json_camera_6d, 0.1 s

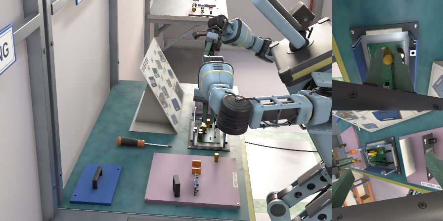R 167 -208 2154, -31 87 -37, 3 40 92, 110. L 155 34 1815, -3 91 41, -92 -19 35, 14. Base. Camera 877, 3 -91 -41
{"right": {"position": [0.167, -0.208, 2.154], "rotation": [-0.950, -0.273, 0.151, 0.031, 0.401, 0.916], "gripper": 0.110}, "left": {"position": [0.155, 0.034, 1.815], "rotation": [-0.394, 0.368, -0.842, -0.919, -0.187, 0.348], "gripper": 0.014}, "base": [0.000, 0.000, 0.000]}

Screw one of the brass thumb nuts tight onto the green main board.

{"right": {"position": [0.167, -0.208, 2.154], "rotation": [-0.950, -0.273, 0.152, 0.031, 0.401, 0.915], "gripper": 0.110}, "left": {"position": [0.168, 0.044, 1.847], "rotation": [-0.441, 0.358, -0.823, -0.897, -0.206, 0.391], "gripper": 0.000}, "base": [0.000, 0.000, 0.000]}
